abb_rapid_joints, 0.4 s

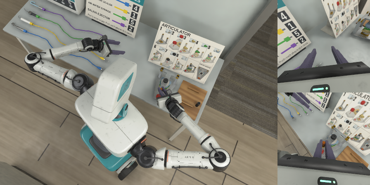R joints 110 48 -116 135 -120 31 41, 402 -9 154, 35 66 -67, 89 -45 2, 13. L joints 106 116 -114 134 -106 38 6, 416 385 127, 73 -22 -64, -29 -96 0, 68. Torso joints 384. Base. Camera -90 -255 1426, 28 24 -93, 74 -67 5
T_ROB_R: MoveAbsJ [109.9,48.4,-116.3,134.9,-119.8,30.8,40.8], vmax, fine, tool0;
T_ROB_R: g_MoveTo 12.6;
T_ROB_L: MoveAbsJ [106.3,115.6,-114.5,134.4,-106.3,38.0,5.9], vmax, fine, tool0;
T_ROB_L: g_MoveTo 68.4;
Set_torso [383.9];
Set_base [0.0,0.0,0.0];

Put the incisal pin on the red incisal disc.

T_ROB_R: MoveAbsJ [109.8,48.4,-116.2,134.9,-120.1,30.9,41.0], vmax, fine, tool0;
T_ROB_R: g_MoveTo 29.6;
